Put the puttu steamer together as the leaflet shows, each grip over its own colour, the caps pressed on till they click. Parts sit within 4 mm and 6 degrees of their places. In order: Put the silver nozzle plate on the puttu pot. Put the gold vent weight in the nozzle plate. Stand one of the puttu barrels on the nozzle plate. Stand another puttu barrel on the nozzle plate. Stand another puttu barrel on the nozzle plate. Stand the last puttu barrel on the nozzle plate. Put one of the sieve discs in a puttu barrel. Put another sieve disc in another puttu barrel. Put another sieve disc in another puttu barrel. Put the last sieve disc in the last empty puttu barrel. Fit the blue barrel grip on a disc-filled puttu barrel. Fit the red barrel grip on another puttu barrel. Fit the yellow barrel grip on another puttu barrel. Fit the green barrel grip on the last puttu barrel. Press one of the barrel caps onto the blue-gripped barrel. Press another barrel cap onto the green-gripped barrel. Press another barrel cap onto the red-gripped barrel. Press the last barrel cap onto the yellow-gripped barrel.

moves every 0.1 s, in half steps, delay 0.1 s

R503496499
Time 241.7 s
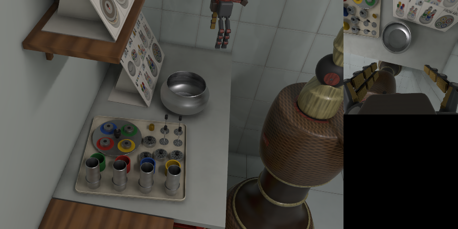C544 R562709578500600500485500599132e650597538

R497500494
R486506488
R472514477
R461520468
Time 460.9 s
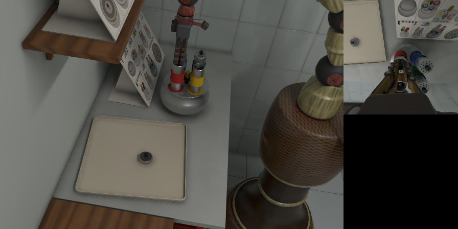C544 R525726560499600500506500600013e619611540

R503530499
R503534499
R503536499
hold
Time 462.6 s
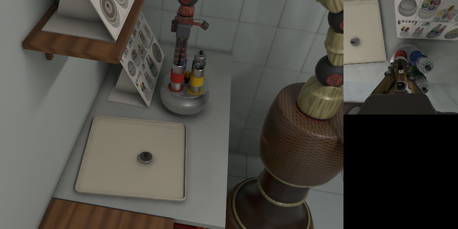C544 R525726560499600500506500600013e619611540

R500500500
hold
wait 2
R503496499500500500511
hold
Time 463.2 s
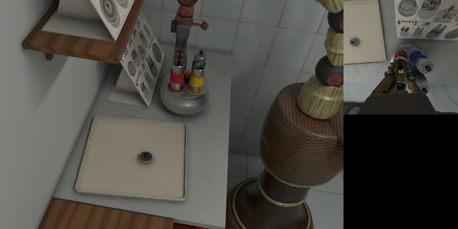C544 R525726560499600500506500600013e619611540

hold
hold
hold
hold
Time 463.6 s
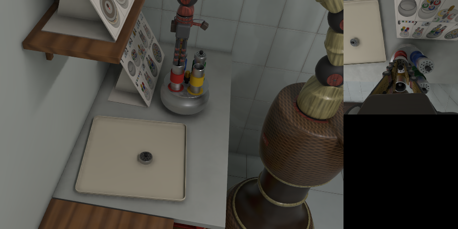C544 R525726560499600500506500600020e619611540

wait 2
R504484498
R504470498
R500458491499500502500
R497458482
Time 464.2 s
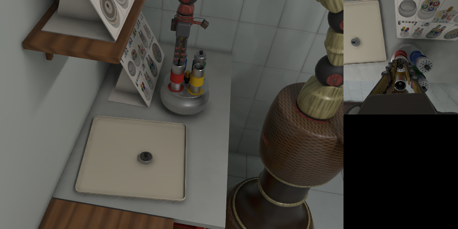C544 R525724560499600500506500600024e620610540

R491468467
R486486453
R478508437
R474526425
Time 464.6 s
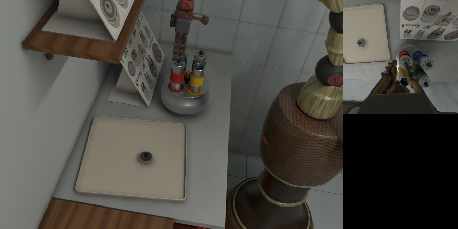C544 R523717555499600500506500600024e621609538

R473542418
R473550418500500500510
R475558419
R476562422499498502500
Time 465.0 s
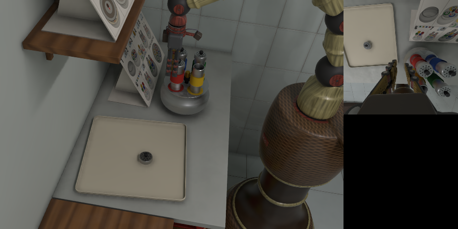C544 R517726537500600500506500600024e614613532

R477564423
R476562422
R475564423497498501500
R476568424
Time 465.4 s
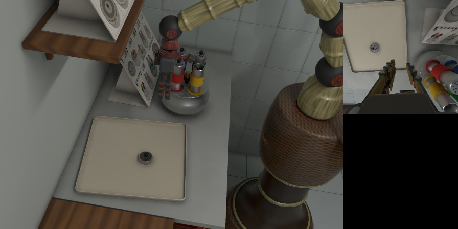C544 R511740520499600500505500600034e605620525

R475568426
R475568426
R477566427499498502500
R477566427
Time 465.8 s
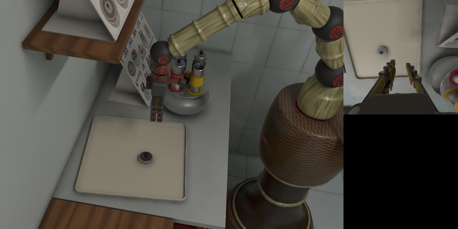C544 R505755503500600500505500600034e595630517

R478562430
R478558437
R481550448
R486540460
